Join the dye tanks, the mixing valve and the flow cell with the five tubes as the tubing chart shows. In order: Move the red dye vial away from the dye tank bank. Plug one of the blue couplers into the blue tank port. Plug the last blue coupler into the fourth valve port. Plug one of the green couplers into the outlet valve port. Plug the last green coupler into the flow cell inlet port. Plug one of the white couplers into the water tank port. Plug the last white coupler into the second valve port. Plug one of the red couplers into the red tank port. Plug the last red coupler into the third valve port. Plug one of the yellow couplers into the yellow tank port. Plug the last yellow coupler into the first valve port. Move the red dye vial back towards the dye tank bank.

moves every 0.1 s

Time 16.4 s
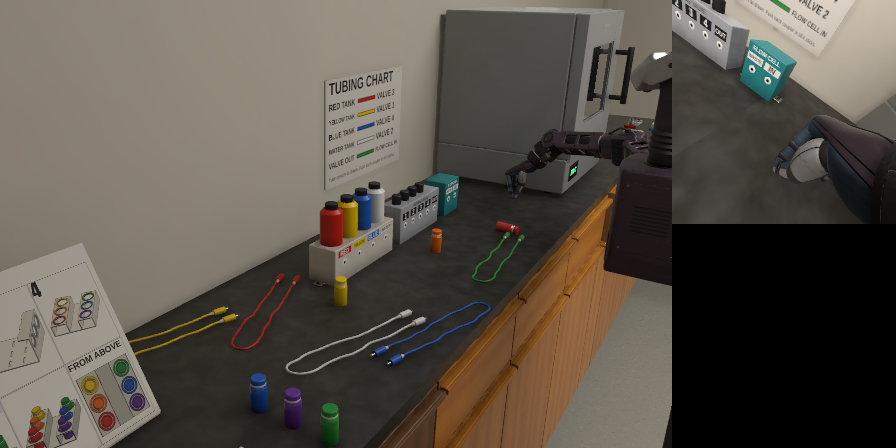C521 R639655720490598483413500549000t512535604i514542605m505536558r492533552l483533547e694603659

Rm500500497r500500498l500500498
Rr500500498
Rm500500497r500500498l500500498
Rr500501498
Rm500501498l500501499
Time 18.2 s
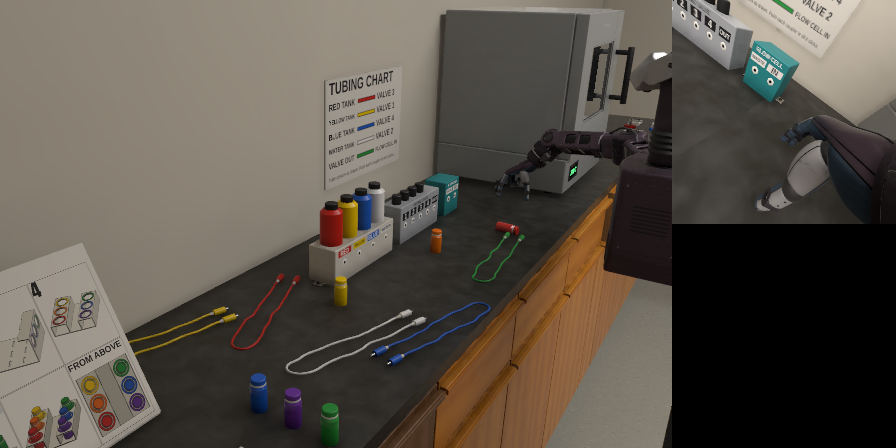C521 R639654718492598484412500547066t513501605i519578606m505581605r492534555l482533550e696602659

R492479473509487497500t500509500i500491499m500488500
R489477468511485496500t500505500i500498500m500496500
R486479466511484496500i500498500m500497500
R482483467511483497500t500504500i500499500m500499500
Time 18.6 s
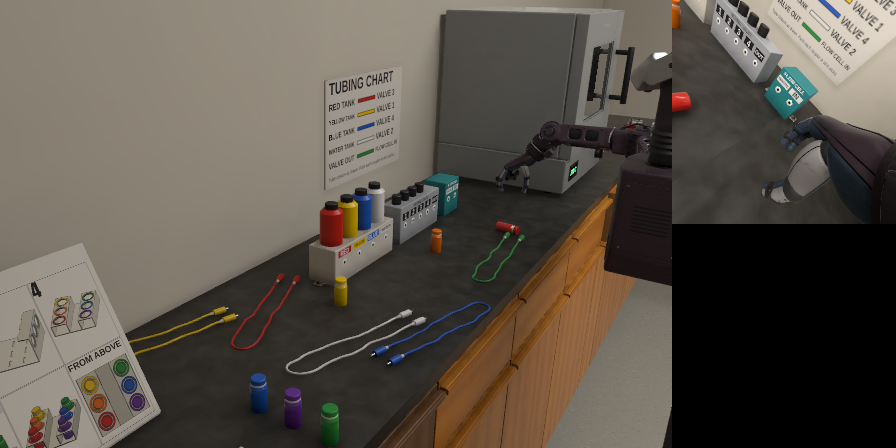C521 R635646708499600497405500530051t513509604i519573605m505572605r491534555l482533550e704600656

R478487468511483498500t500508500i500496500m500496500r500500499l500500499
R475491469512483498500t500501500i501500500m500499500r501500500l500499500
R472493469512483499500t500504500i500498500m500497500r500500499
R470495470512483499500t499496500m500499500r500500501l500500501
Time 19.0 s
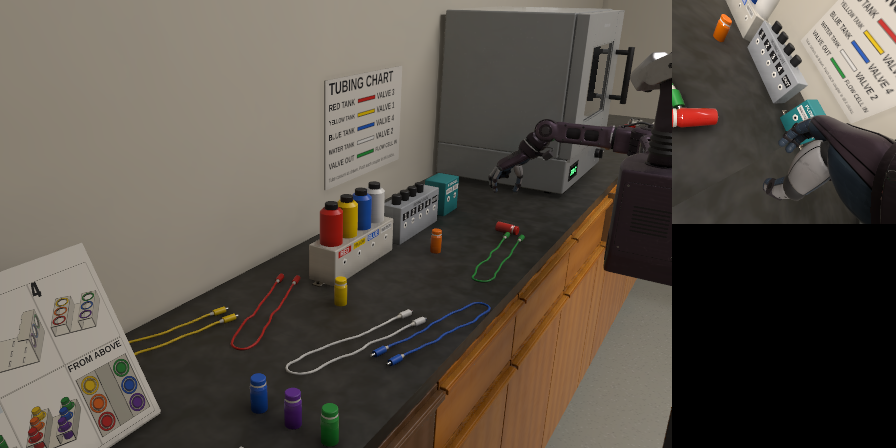C521 R626642697501599513400500507045t513513605i520571605m505570605r492534555l482532550e704599656

R469497470512483500500i500498500e491495502
R469497470512483501500
R470497470512483502500
R471497470511483502500
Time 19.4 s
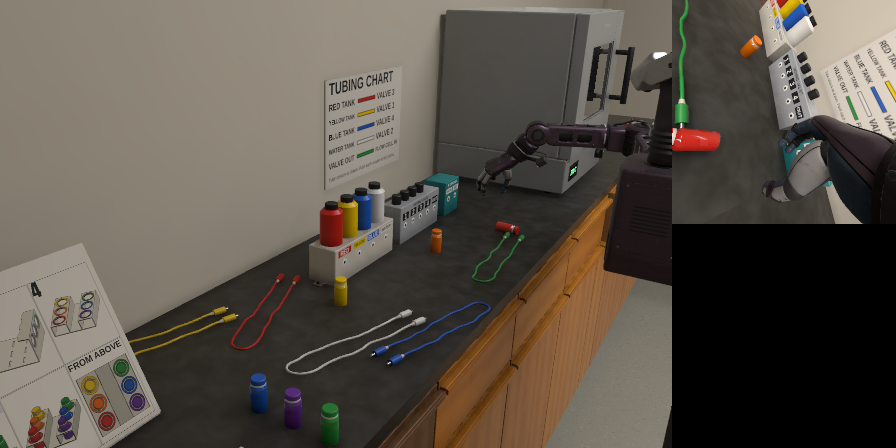C521 R614641686495596529401500484046t512510605i520569605m505569605r492534556l482533550e700597657

R471497469511483503500
R471497470511484504500
R470497470512484505500
R471497471511484505500
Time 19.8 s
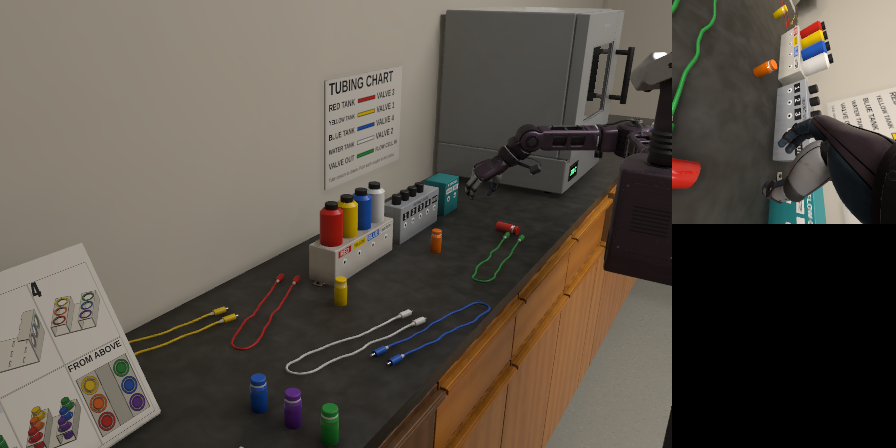C521 R602640676484590541407500463046t512510605i520569605m505569605r492534556l482533550e695597659

R472497472511483505500e483497503
R475497475509485505500e486495502
R481498480507489505500
R488499486504493503500
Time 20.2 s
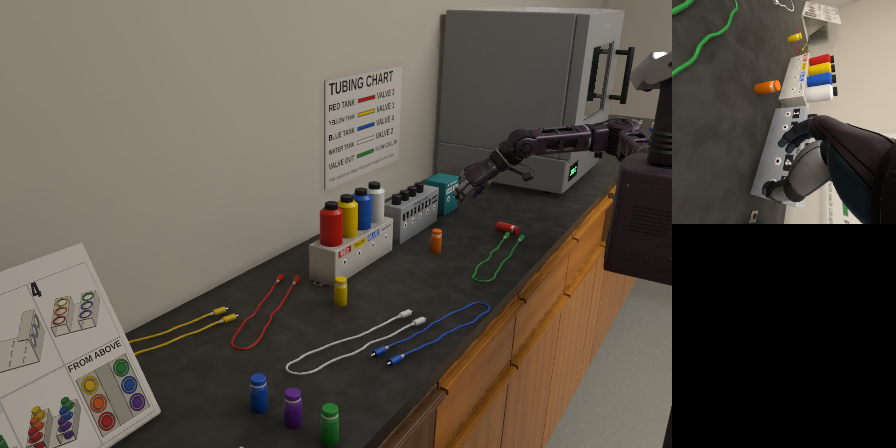C521 R592639667471583547415500447046t512510605i520569605m505569605r492534556l482533550e689596660

R494498493502496502500
hold
hold
hold
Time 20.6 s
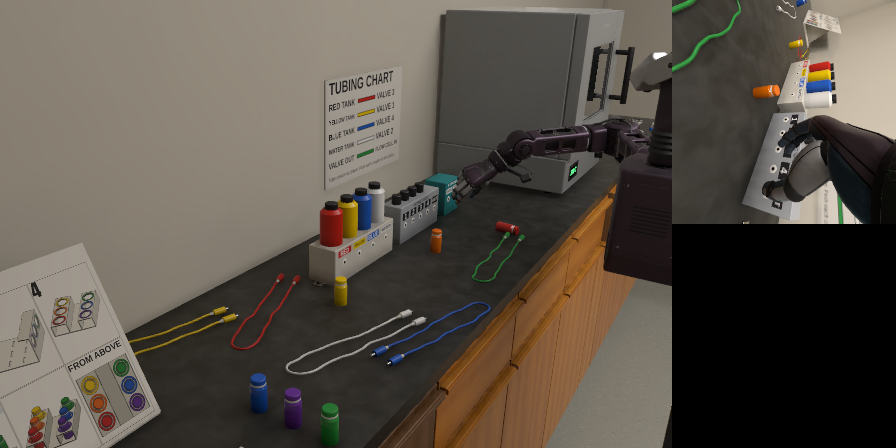C521 R590638665466581548418500443046t512510605i520569605m505569605r492534556l482533550e688596660

B498498500
B492490500
B482477501
B473465501
